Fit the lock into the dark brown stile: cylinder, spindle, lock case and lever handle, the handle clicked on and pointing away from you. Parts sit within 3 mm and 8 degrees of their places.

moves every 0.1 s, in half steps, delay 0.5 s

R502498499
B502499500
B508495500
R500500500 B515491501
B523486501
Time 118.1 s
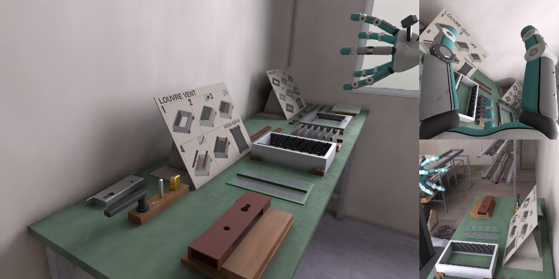C519 R596506449421507561561508579158t500410647i585472647m553573647r447573647l415472647e643405380

B530482501
B536479501
B541476501
B545473501
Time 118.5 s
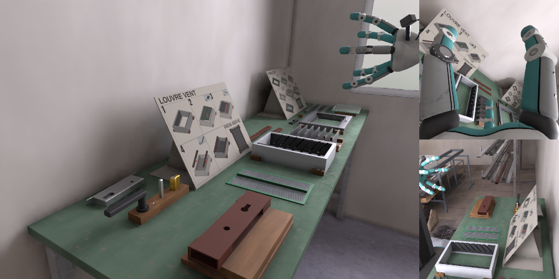C519 R595506452421507561561508579158t500410647i585472647m553573647r447573647l415472647e642405384

B549470501
B551469502
B552469502
B553469502
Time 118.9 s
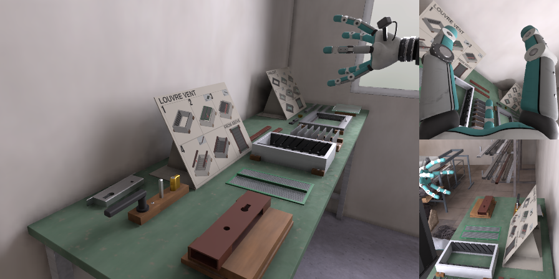C519 R589506470421507561561508579158t500410647i585472647m553573647r447573647l415472647e636405401

B552469501
B549471501
B546473501
B542475502
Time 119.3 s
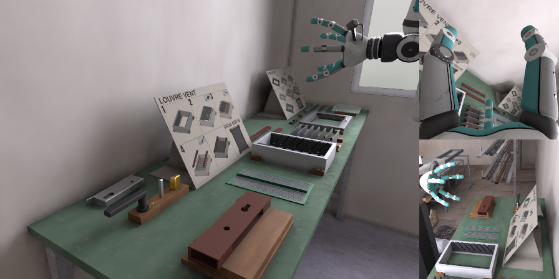C519 R581506495421507560561508579158t500410647i585472647m553573647r447573647l415472647e629405426

B536478501
B530482501
B524486501
B517490501
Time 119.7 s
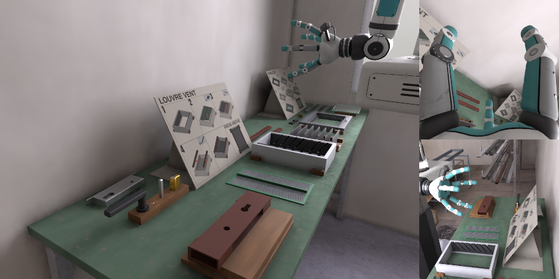C519 R573506520420507560560508579158t500410647i585472647m553573647r447573647l415472647e621405451

B509494500
hold
hold
hold
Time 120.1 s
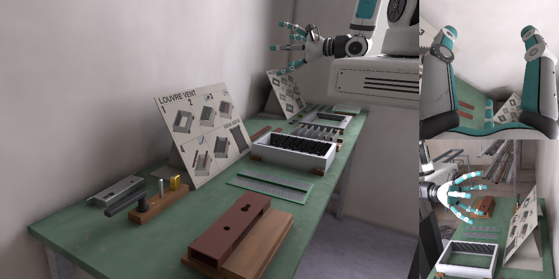C519 R568506535420507560560508580158t500410647i585472647m553573647r447573647l415472647e616405466

hold
hold
hold
hold
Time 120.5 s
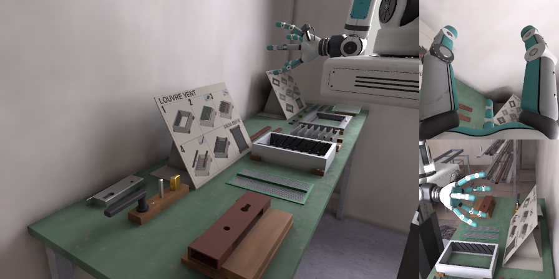C519 R567506537420507560560508580158t500410647i585472647m553573647r447573647l415472647e616405469

hold
Rt500502499i498501499m505506496r502497500l493498496
Rr512484505
Ri497501500r512484506
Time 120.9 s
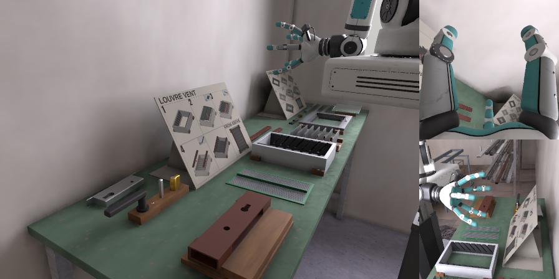C519 R567506537420507560560508580158t500410647i585472647m553573647r447573647l415472647e615405469

Rt500504500i495502500r512484504
Rt500506501i494502501r512483503
Rt500506501i494502501r512483502
Rt500506500i494502500r512483500
Rt500506500i494502500r512484499
Rt500506500i494502500r512484498
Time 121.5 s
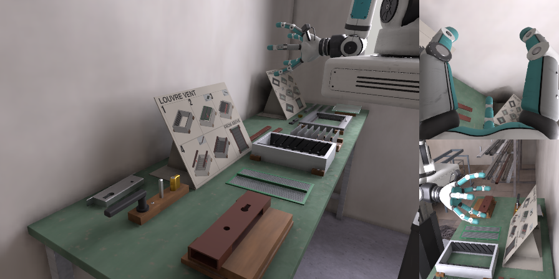C519 R567506537420507560560508580156t500412646i583473646m557578643r457560651l408470643e615405469

Rt500506500r512484496
Rr511484495
Rt500502500r511485494
Rr511485493
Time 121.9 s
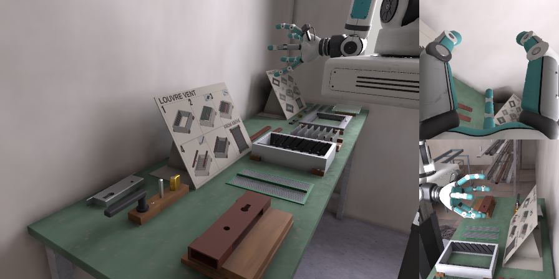C519 R567506537420507560560508580136t500420647i575476647m558579643r470541653l408470643e615405469

Rr510486492
Rr510486491
R500498497r509487490
Rr509488489
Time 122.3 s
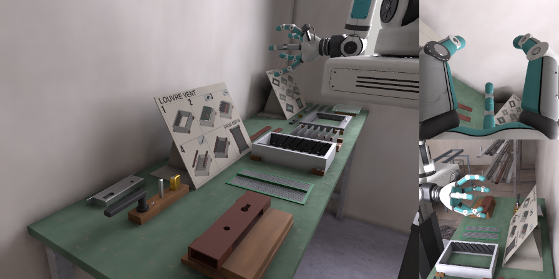C519 R567506537420507560560508580116t500427647i571477647m558579643r484522649l408470643e615405469

R502498499r509488488
Rr508489487
R502498499r507490486
R495502494496496493500r507491486
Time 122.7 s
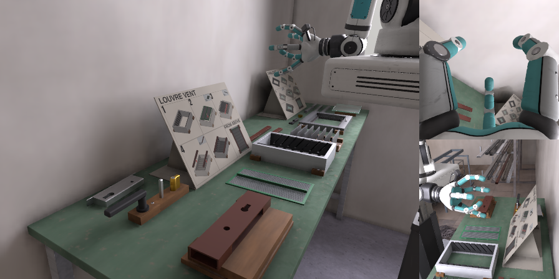C519 R567506537420507560560508580102t500427647i571477647m558579643r496506640l408470643e615405469

R481512484493490480500r506492485
R468520472490482467500r504494487
R459528461485476455500r502496490
R456534454485474448500r501498492
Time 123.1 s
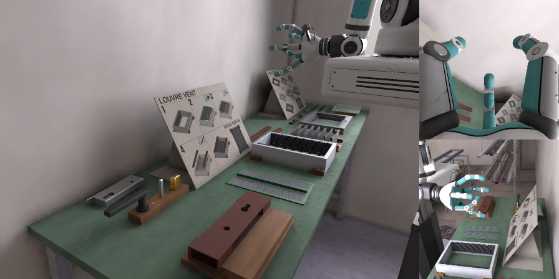C519 R567506537420507560560508580104t500427647i571477647m558579643r506492626l408470643e615405469

R451536445488472445500r501499493
R446534439492472450500r500500494
R440532435495472457500r500500494
R435530432496472464500r500501494
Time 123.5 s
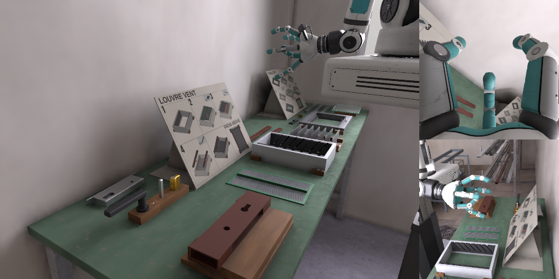C519 R562510533418526550553502585112t500427647i571477647m558579643r512483609l408470643e612400459

R431524430497470474500r500501494
R430520429496470483500r499501495
R430516429495470488500
R430512429495470491500
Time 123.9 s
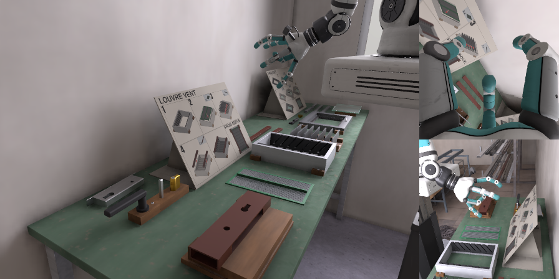C519 R548520518428563529530491595113t500427647i570477647m558579643r513482600l408470643e607395446

R428510430496470495500
R425508430496470498500
R425504430494470500500
R425502432493470501500
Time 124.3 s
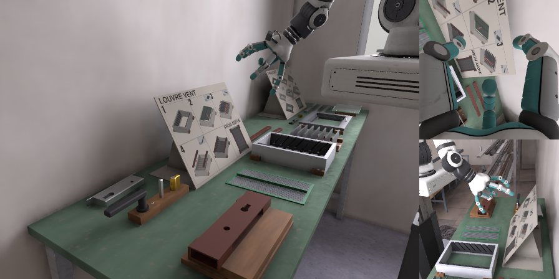C519 R534525503434574514509490599112t500427647i570477647m558579643r513483594l408470643e601395444

R426500434493468501500
R423498434493468501500
R423498434496468501500
R423498434496468501500
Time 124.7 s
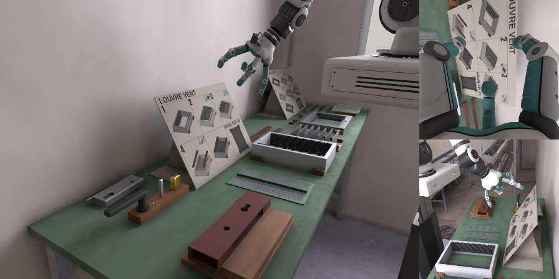C519 R517528487436577497486492599112t500427647i570477647m558579643r512483593l408470643e594397444

R423498434496468501500
R423498434497466503500
R423500437498466501500
R423502437501466502500
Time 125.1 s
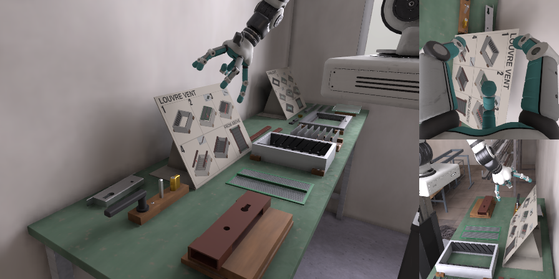C519 R500528472440577479463497593112t500427647i571477647m558579643r512483593l408470643e584400445

R423504434503466503500
R425506432503466503500
R426510434505466506500
R426518437509466508500
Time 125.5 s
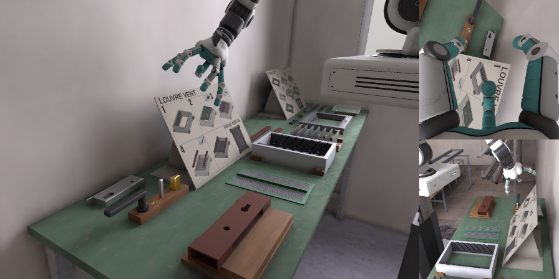C519 R480529455448576461438498579112t500427647i571477647m558579643r512483593l408470643e572405445

R427526438512466511500
R428538443516466513500
R430550451520468515500
R438562463524468513500
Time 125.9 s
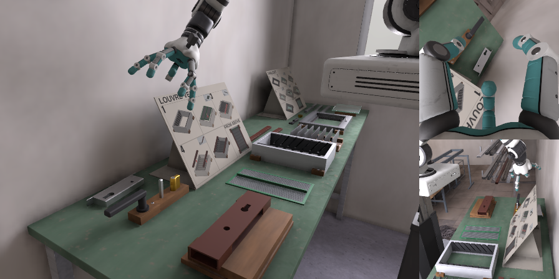C519 R465530441458577452422496562112t500427647i570477647m558579643r512483593l408470643e559413443

R448576478527470511500
R462588495531472505500
R480596507531474497500
R493598516532476489500
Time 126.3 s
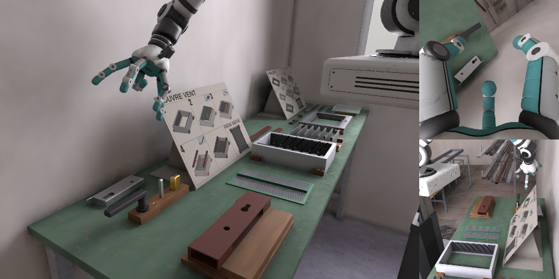C519 R448538428465580450409484538112t500427647i570477647m558579643r512483593l408470643e545426439

R504598520533480483500
R511594522534482479500
R516592523535484476500
R519580523532490479500
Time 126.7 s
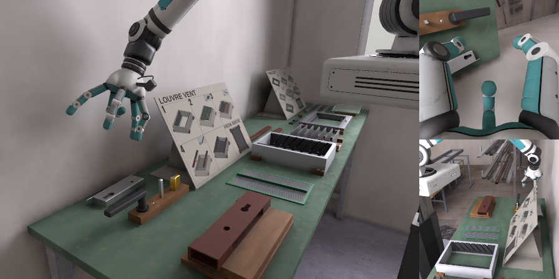C519 R437557424472588461404474511112t500427647i570477647m558579643r512483593l408470643e534442435

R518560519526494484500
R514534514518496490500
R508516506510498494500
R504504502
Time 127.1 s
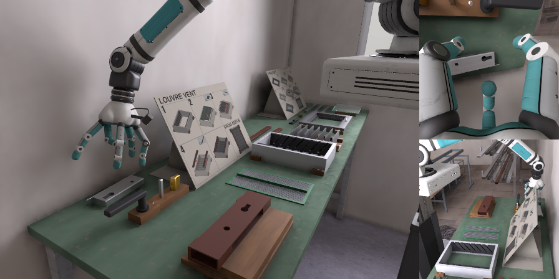C519 R438579429491598481401489490112t500427647i570477647m558579643r512483593l408470643e526462432

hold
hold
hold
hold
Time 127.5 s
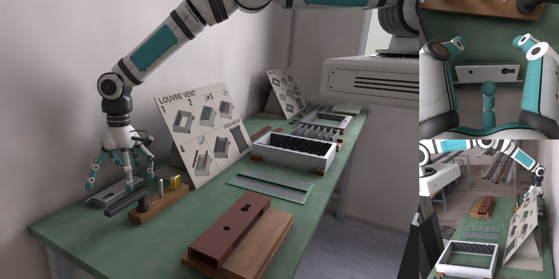C519 R441591433503600497401502484112t500427647i570477647m558579643r512483593l408470643e525473429

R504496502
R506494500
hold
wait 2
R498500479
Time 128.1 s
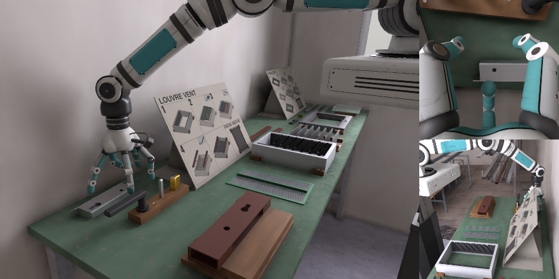C519 R441592434504600498401503484112t500427647i570477647m558579643r512483593l408470643e525473429

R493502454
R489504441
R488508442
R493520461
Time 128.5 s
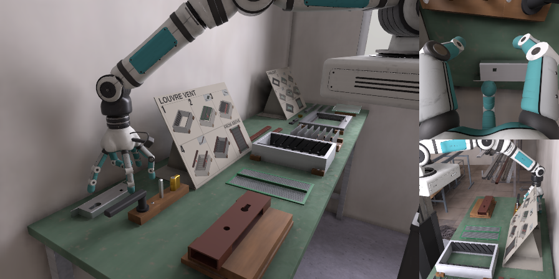C519 R441592433503600498401503484112t500427647i570477647m558579643r512483593l408470643e525472429

R499530483
R502534496
R504530499
R504518499
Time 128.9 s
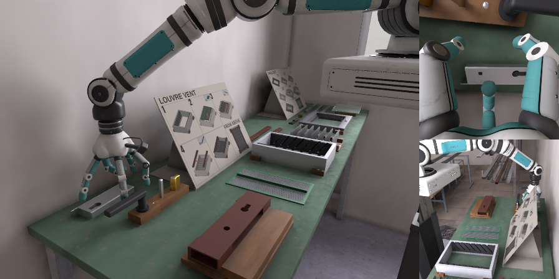C519 R438593422504600498401503484112t500427647i570477647m558579643r512483593l408470643e524478423

R503504500
hold
hold
hold
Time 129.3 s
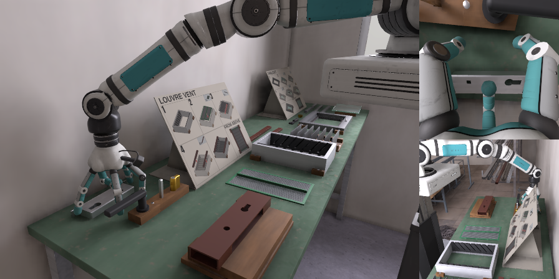C519 R438601420504600498401503484112t500427647i570477647m558579643r512483593l408470643e524486422

Rm495494504l507502504
Rm492490505l513504505
Rm488484507l519506507
Rm488484506l519506506
Rm488484505l519507505
Rm487485505l518508505
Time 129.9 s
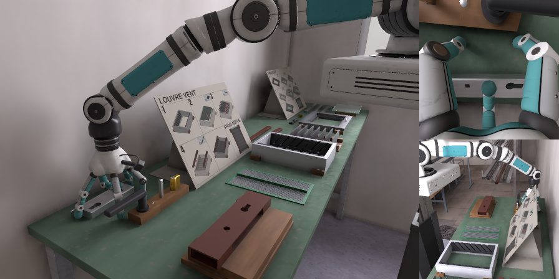C519 R438602419504600498401503484112t500427647i570477647m558579643r512483593l408470643e524487422

hold
Rm486487505l517509505
hold
hold
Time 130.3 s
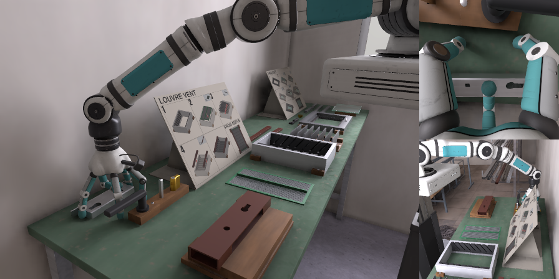C519 R438601420503600498401503484105t500427647i570477647m553569647r512483593l417471647e524487422

R504470499
R504440499
R500410497
R506396495500498500500
R519400492500488500500
R537420488500476500500
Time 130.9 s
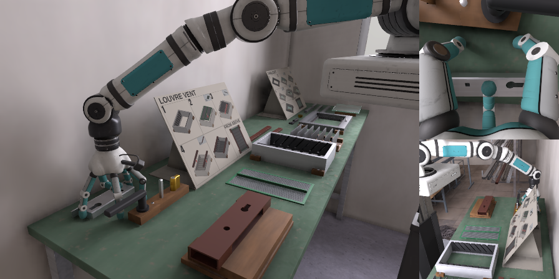C519 R438598419504600498401503484105t500427647i570477647m553569647r512483593l418471647e524485422

R554452483502464499500
R567478480502452499500
R570492480500448500500
R565494484500448500500
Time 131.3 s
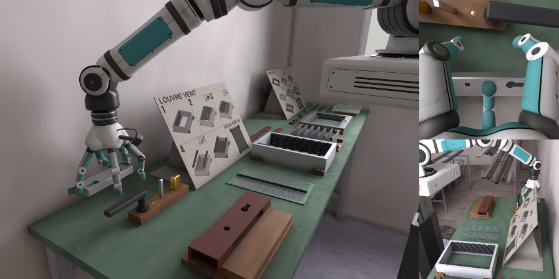C519 R440578418503600498403503478105t500427647i570477647m553569647r512483593l418471647e525464421

R561496485500448500500
R558496485500448500500
R557496486503448500500
R557496486504448502500
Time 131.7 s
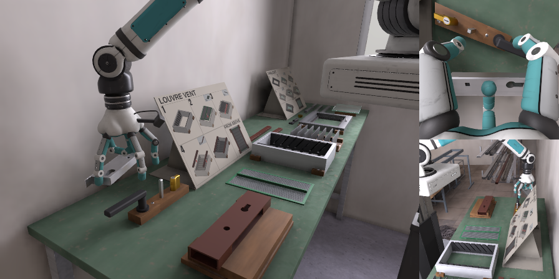C519 R452574414504600500414503449105t500427647i570477647m553569647r512483593l418471647e530448419

R555496485504450505500
R555496485505450506500
R554496483507448505500
R551496483507448505500
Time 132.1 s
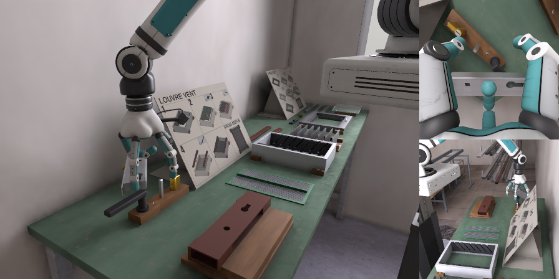C519 R465574411503600502442503419105t500427647i570477647m553569647r512483593l418471647e535439416

R551496483507450505500
R551496480508450504500
R551498480508450504500
R549498480508450504500
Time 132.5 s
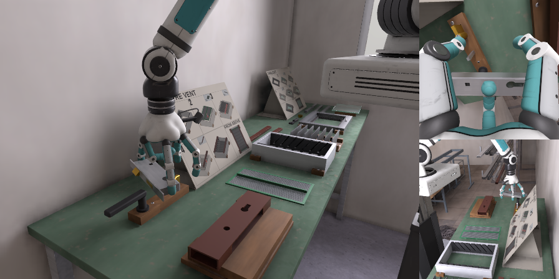C519 R476574408498600506478506403105t500427647i570477647m553569647r512483593l418471647e540431413

R549496480510450502500
R549496477511450504500
R549498474511450504500
R549498474511450501500
